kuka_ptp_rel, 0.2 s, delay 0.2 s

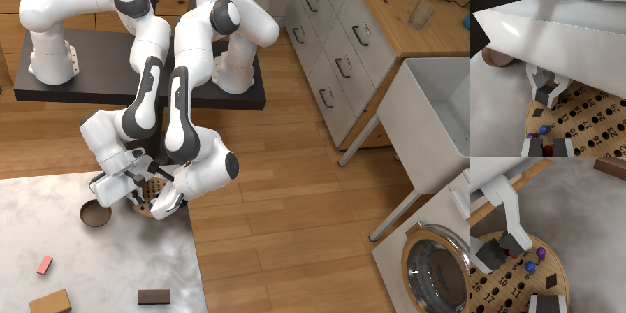R joints -93 -75 107 107 139 50 93, 712 -38 29, 63 50 -60, 63 -78 0, 0. L joints -124 -56 127 83 90 78 40, 725 16 58, -5 -67 -74, -87 40 -29, 8. Camera 1367 -59 1227, -55 23 -80, 11 97 20

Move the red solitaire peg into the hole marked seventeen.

L: PTP_REL {A1 1.55, A2 1.31, A3 -0.44, A4 2.37, A5 -0.21, A6 -0.40, A7 -0.57}
L: GRIP(0.0)
